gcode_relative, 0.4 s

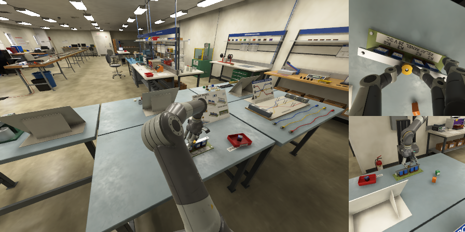R 609 -86 99, 0 1 -100, -55 84 0, 24, tips 0 -25 175, 30 98 176, 0 22 178, -30 95 177. Base. Camera 29 143 695, 83 -13 -54, -15 -99 0

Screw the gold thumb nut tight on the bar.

G91 G1 X0.5 Y0.7 Z0.1 A-0.3 B0.0 C-3.2 S8.8
M100 (thumb) 0.0 -3.2 1.8
M100 (index) 0.0 -1.2 0.2
M100 (middle) 0.0 6.4 2.7
M100 (ring) 0.0 -1.0 0.7
